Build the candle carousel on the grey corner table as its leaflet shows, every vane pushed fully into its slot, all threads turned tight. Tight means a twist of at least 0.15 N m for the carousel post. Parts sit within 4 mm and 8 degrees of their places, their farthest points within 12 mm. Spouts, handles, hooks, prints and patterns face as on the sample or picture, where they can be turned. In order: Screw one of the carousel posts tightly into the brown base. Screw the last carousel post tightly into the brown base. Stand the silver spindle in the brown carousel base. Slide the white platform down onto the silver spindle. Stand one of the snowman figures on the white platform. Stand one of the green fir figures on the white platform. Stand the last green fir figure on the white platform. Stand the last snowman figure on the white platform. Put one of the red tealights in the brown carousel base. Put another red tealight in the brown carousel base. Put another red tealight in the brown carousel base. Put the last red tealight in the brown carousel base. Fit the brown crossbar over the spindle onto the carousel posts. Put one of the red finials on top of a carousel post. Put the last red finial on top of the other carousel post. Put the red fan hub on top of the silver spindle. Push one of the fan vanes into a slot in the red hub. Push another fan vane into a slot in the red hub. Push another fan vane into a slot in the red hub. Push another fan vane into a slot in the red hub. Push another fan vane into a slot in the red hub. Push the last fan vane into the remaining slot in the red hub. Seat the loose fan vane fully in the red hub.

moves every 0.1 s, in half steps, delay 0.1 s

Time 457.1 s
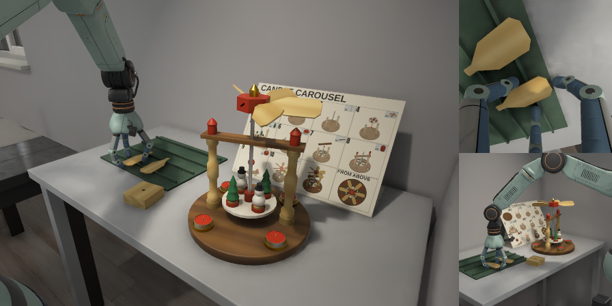C524 R426593452500600501400500501063t500461646i534520647m466519647e429476385

R500510500
hold
hold
R500498498
R500496498m500501501
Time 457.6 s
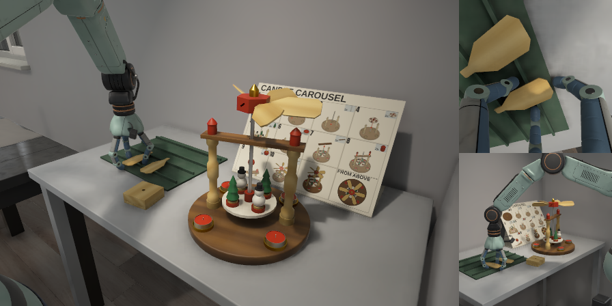C524 R426593452500600501400500501062t500461646i534520647m466519646e429476385

R500496500
hold
hold
Rm502501500
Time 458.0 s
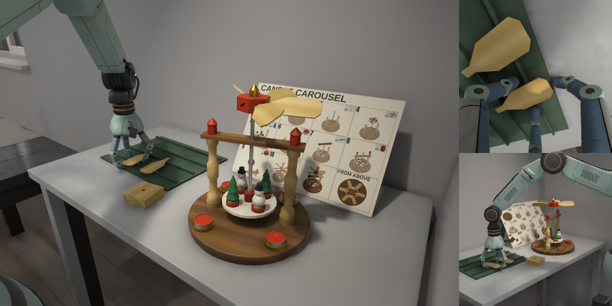C524 R426593452500600501400500501063t500461646i534520647m465520647e429476385

Rt500506500i495497500m507497500
Rt500501500i498499500m503499499
Rt500503499i495497499m505497498
Rt500503499i496497499m505497498
Rm505498499
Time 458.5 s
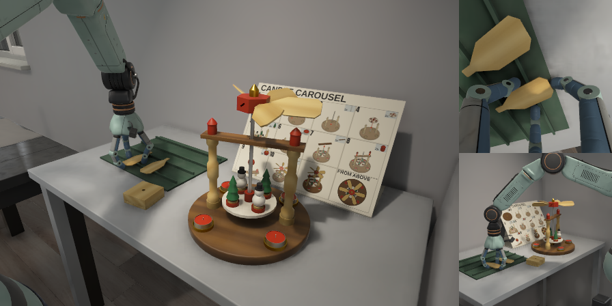C524 R426593452500600501400500501053t500465646i530517646m470517646e429476385

hold
Ri498499500m503499500
R500496500
R500490500t500502500
R500478500
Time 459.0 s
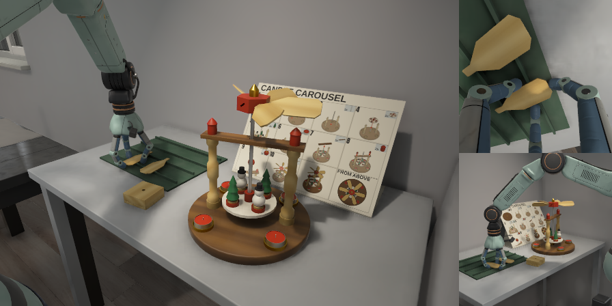C524 R426592452500600501400500501050t500466646i528516646m472516646e429475385

R500468500m502498500
R500464498t500502500i498499500
R500466500
R500480500
